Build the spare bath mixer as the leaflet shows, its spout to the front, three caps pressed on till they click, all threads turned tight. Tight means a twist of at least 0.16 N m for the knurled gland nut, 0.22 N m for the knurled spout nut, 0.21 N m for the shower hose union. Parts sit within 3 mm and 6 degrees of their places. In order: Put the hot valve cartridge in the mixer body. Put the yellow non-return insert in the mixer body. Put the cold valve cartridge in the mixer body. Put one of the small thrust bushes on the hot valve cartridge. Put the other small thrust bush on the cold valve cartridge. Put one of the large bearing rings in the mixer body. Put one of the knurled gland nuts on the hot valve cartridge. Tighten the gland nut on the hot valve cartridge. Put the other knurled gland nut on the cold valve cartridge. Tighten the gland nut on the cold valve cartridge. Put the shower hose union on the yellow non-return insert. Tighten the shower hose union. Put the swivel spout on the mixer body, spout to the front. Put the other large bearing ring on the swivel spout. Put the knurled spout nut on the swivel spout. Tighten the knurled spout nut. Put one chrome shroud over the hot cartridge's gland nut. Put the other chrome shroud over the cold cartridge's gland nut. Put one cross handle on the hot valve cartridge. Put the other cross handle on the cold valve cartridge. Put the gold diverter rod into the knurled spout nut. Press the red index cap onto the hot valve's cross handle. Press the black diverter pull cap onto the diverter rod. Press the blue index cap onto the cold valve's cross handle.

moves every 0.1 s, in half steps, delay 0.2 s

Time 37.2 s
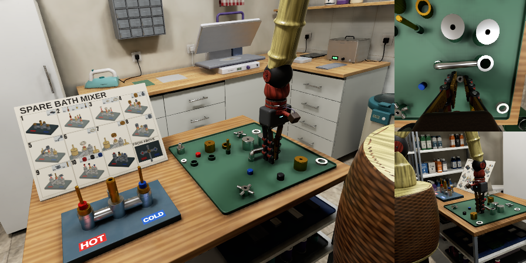C525 R558618431499600500588501547017e573449400

R480448486
R457436475
R433438462
R417450456
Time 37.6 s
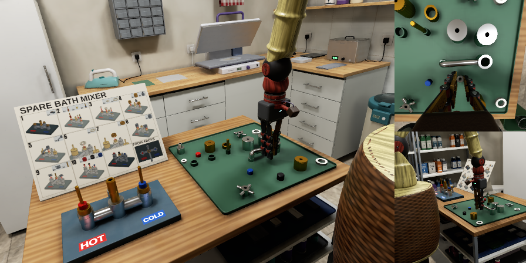C525 R554609429499600500588500547017e573442393

R408460452
R404464451498500500500
R403466449
R405468449
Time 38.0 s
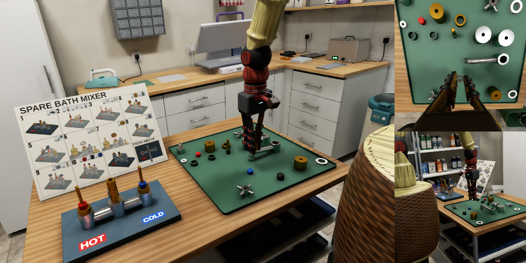C525 R535600420501600500588499547017e564437382

R405468449
R405470449
R405470449
R404470451
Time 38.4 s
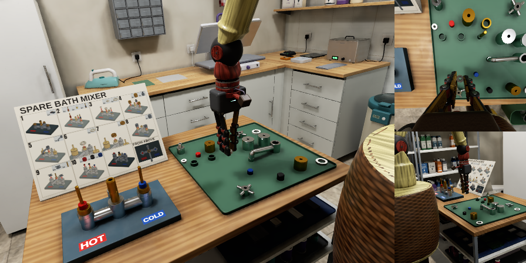C525 R515594409501600500588499547017e555435373

R404470451
R406470451
R405468449
R405468449
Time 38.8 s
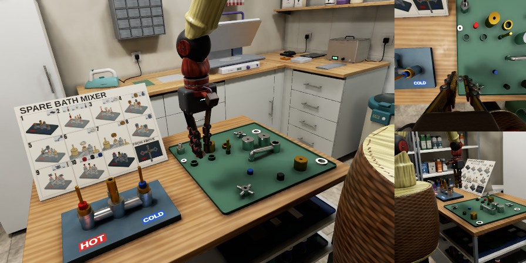C525 R494588400501600500588499547017e548435365

R405468449
R404468451
R406470451
R406468451
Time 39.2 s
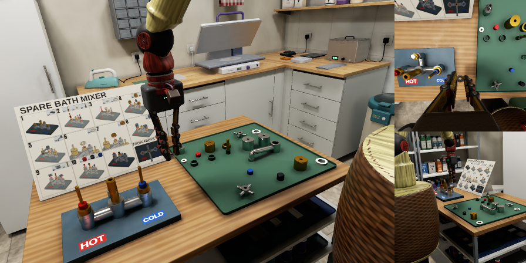C525 R474582389501600500588499547017e540437358

R408468450
R406468451
R407470448
R405474449
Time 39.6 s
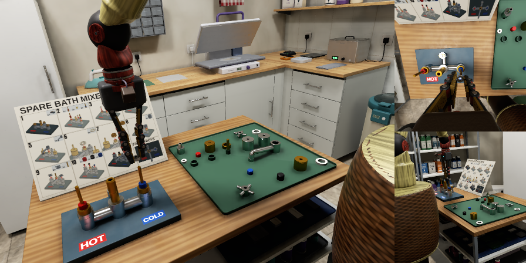C525 R453577379501600500588499547017e531441352

R406484451
R410496452498500500500
R429518460
R450534473
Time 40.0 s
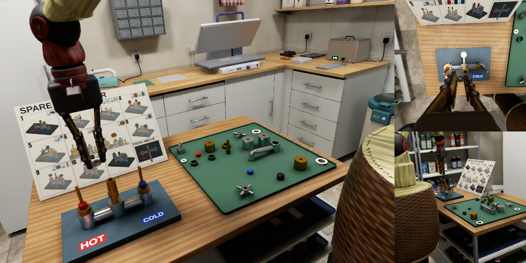C525 R433574369502600500588499547017e521450347

R476538485
R493526496
R504512499
hold
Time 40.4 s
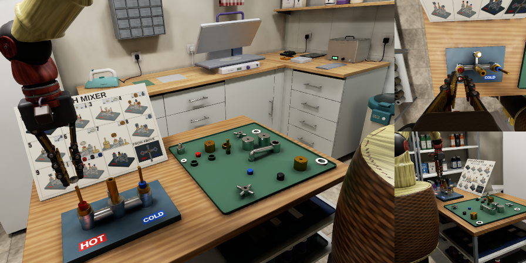C525 R425581365502600499588499547017e515458346

hold
hold
R502498500
R502500501
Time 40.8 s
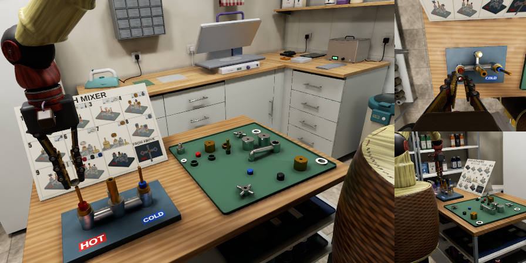C525 R425582365501600499588499547017e515459346

R502502501
R504504501500500502500
R504504499
R504504499
